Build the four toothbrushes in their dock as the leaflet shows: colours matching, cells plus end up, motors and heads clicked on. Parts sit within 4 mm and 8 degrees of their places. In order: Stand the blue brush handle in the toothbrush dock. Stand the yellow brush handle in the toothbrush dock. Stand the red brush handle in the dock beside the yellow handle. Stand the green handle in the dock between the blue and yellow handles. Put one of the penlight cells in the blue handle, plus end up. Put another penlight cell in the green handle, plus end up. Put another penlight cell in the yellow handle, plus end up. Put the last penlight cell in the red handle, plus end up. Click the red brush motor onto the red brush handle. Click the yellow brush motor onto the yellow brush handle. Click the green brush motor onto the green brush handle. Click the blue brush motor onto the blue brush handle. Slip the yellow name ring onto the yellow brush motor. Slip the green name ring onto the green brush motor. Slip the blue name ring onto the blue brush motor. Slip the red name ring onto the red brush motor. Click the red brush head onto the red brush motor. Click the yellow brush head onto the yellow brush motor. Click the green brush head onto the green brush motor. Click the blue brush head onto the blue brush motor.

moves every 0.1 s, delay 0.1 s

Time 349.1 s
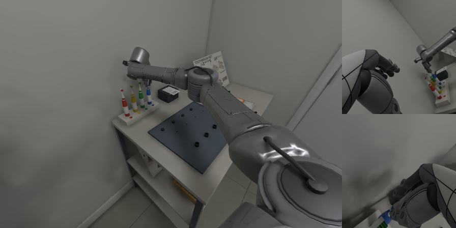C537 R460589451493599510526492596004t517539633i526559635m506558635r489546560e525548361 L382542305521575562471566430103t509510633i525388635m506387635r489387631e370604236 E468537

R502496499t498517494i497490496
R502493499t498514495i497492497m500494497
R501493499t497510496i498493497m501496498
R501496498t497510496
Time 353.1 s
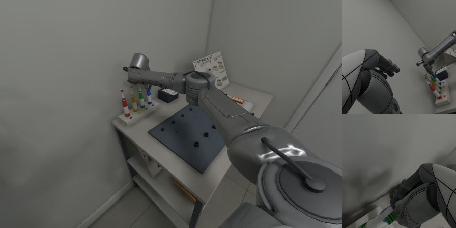C537 R460595451497599510523491597004t517539633i526560635m507559635r489546560e523552361 L382542305521575562471566430103t509510633i525388635m506387635r489387631e370604236 E468537

R502502498t501517494
Rt501517494
Rt501517494i498490496
R501502499t501517494
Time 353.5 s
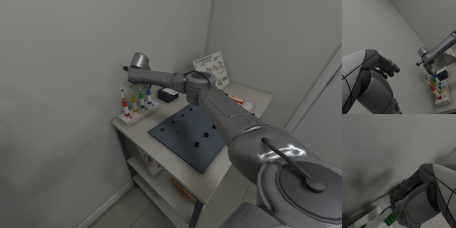C537 R460595451497599510523491597004t517539633i526559635m506558634r489546560e524552361 L382542305521575562471566430103t509510633i525388635m506387635r489387631e370604236 E468537

Rt501510497i499495498m500495498
R501501498t500501500i499500500m500499500
R501500498t500499500i499501500m500501500
R501499499m500501500
Rt500500499i500501500m500501500
R501498499t500499500i500501500m500502500
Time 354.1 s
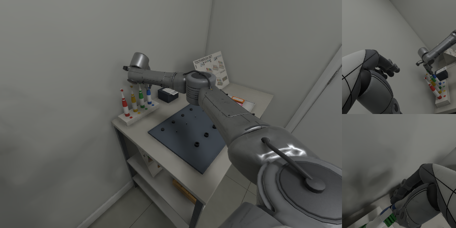C537 R460595451497599510523491597008t516537633i526561636m506560635r489546560e524551361 L382542305521575562471566430103t509510633i525388635m506387635r489387631e370604236 E468537

R501497498t499496500i500504500m500505500
R501495498t498491500i500511499m500513500r500498505
R501494498t498490500i500512499m500513500r500497507
R501494499t499493501i500508500m500509501r500497507
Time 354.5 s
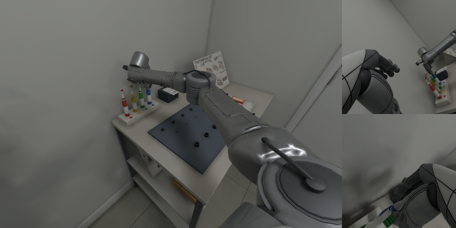C537 R460593451497599510523491597026t515529633i526571635m506571634r489544564e524551361 L382542305521575562471566430103t509510633i525388635m506387635r489387631e370604235 E468537

R501493499t500498501r500499506
R501489499r500500504
R501485498
R501482498t500501500r500500502
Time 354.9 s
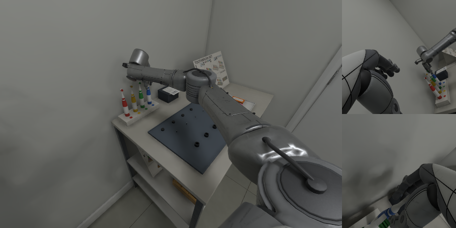C537 R460590451497599510523491597031t515527634i526574635m506574635r489543570e524550361 L382542305521575562471566430103t509510633i525388635m506387635r489387631e370604235 E468537

R501481499r500500501
R501481499
R501484499
hold
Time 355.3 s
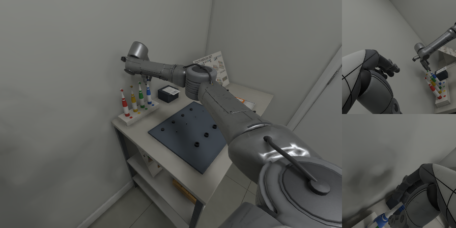C537 R460582451497599510523491597030t515528634i526573635m506574635r489543571e523545361 L382542305521575562471566430103t509510633i525388635m506387635r489387631e370604235 E468537

hold
hold
R501499498
R501496498t500497500i500503500m500502500
R501490498t499494500i500507500m500506500
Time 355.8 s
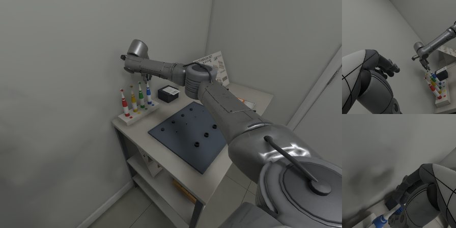C537 R460581451497599510523491597031t515527634i526574635m506574635r489543571e523545360 L382542305521575562471566430103t509510633i525388635m506387635r489387631e370604235 E468537

R502482492t499493500i500507500m500507500
R503475479e513486502
R504473466
R504477454499499500500
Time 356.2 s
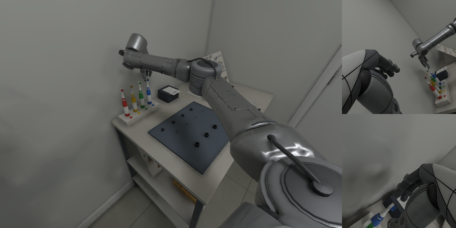C537 R461573443497599511524490597044t514521634i526581635m506581635r489543571e530540361 L382542305521575562471566430103t509510633i525388635m506387635r489387631e371604235 E468537

R504483446
R504486444
R504489447e517494500
R504492453e513493499
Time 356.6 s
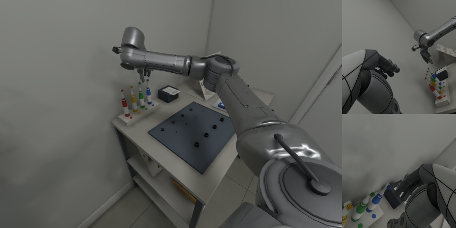C537 R462567424496599511523490597045t514520634i526581635m506581635r489543571e540539362 L382542305521575562471566430103t509510633i525388635m506387635r489387631e370604235 E468537

R503493462e507495499
R502495474e501499500
R501497485
hold
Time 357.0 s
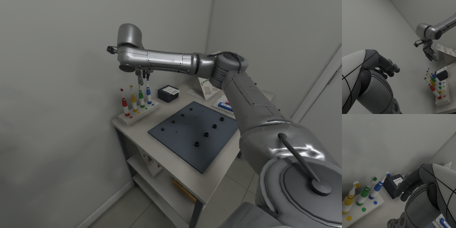C537 R463564410496599511523491597045t514520634i526581635m506581635r489543571e545537362 L382542305521575562471566430103t509510633i525388635m506387635r489387631e370604236 E468537

hold
hold
hold
hold
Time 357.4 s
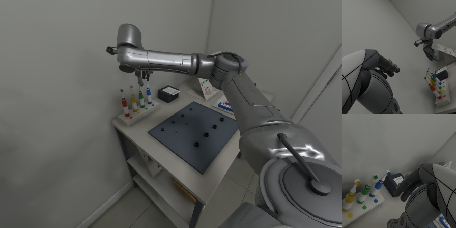C537 R463565409497599510523491597045t514520634i526581635m506581635r489543571e545537362 L382542305521575562471566430103t509510633i525388635m506387635r489387631e370604236 E468537

hold
hold
hold
hold
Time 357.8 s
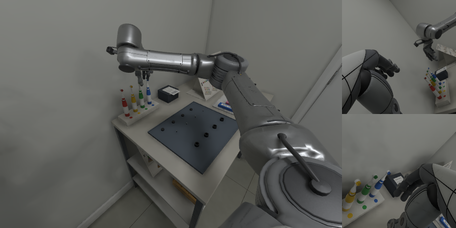C537 R463564409497599510523491597045t514520634i526581635m506581635r489543571e545537362 L382542305521575562471566430103t509510633i525388635m506387635r489387631e370604236 E468537

hold
hold
hold
hold
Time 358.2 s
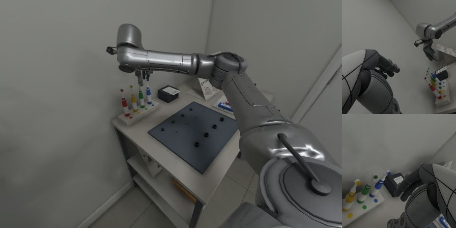C537 R463564409497599510523491597045t514520634i526581635m506581635r489543571e545537362 L382542305521575562471566430103t509510633i525388635m506387635r489387631e370604236 E468537

done
